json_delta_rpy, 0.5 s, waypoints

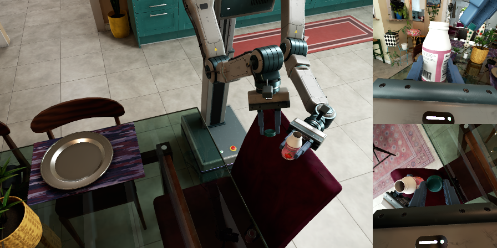R 782 -232 452, 46 1 -89, -39 -90 -21, 32. L 823 -163 375, 44 -90 0, -90 -44 0, 41. Camera 1211 -626 1058, -64 20 -74, 30 95 -1

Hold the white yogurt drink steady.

{"right": {"position": {"x": -94.2, "y": -51.5, "z": -186.8}, "rotation": {"roll": 14.4, "pitch": -0.9, "yaw": -29.7}, "grip": 0.00}, "left": {"position": {"x": -0.3, "y": 0.5, "z": 0.4}, "rotation": {"roll": -0.1, "pitch": 0.0, "yaw": 0.0}, "grip": 0.33}}
